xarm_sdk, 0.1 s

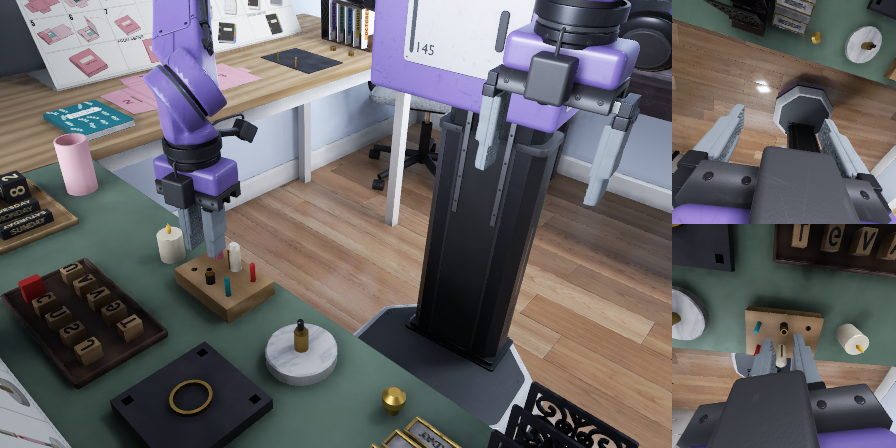R 548 -132 96, 0 0 -100, 21 -98 0, 25. L 442 243 291, 0 0 -100, 0 -100 0, 94. Base. Camera 925 370 528, -67 -50 -55, -61 79 3
right.set_servo_cartesian([548.0, -131.7, 96.4, -179.9, 0.0, 12.0])
right.set_gripper_position(223)
left.set_servo_cartesian([442.1, 242.6, 290.8, -180.0, -0.1, 0.1])
left.set_gripper_position(850)
base.move(0.0, 0.0, 0.0)

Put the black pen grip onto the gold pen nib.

right.set_servo_cartesian([548.1, -131.6, 51.3, -179.8, -0.1, 12.0])
left.set_servo_cartesian([442.5, 242.6, 290.6, -180.0, -0.1, 0.1])
base.move(-0.1, 0.0, 0.0)
